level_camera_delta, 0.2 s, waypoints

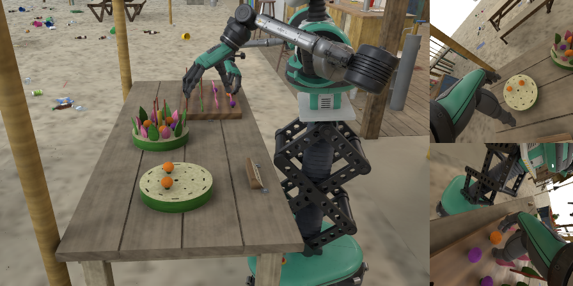R 75 572 1704, -28 94 -18, 55 1 -84, 47, tips 15 16 125, 24 78 126, 7 78 125, -9 40 66, -21 39 60. L -19 331 979, 0 100 0, 98 0 18, 96, tips 15 12 123, 21 -106 124, 4 -106 125, -13 -107 122, -28 -104 102. Base. Camera 612, 0 45 89, 100 0 0

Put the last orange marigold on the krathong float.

R501510500500500500495t500504500i500499500m500499500r499500498l500500498 L500500500 B500500500
